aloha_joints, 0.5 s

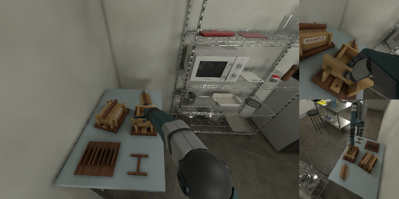R joints -80 47 76 17 24, 153 716 981, -22 13 -97, 47 88 1, 7, tips 15 34 124, 21 56 126, 4 56 125. Torso joints 649. Base. Head 65 41. Camera -24 250 1609, 32 68 -66, 90 -43 0
[-1.404, 0.812, 1.334, 0.295, 0.415, 0.07, 0.015, 0.034, 0.124, 0.021, 0.056, 0.126, 0.004, 0.056, 0.125, 0.649, 0.000, 0.000, 0.000, 1.130, 0.721]

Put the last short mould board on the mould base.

[-1.403, 0.816, 1.335, 0.290, 0.414, 0.00, 0.016, 0.052, 0.118, 0.020, 0.043, 0.121, 0.004, 0.050, 0.123, 0.649, 0.000, 0.000, 0.000, 1.130, 0.721]
